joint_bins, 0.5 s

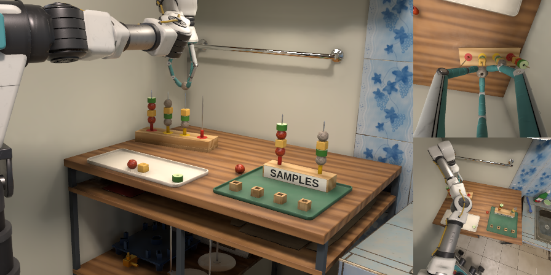R joints 77 71 -46 53 67 -109 -24, 456 -792 228, 0 0 -100, 100 1 0, 23, tips 0 -17 198, 15 9 199, -17 10 199. Torso joints 329. Base. Camera -1031 156 501, 79 -56 -26, -57 -82 2

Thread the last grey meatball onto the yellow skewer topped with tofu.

114 131 130 133 135 137 131 12 128 128 128 128 128 128 128 128 128 128 128 128 128
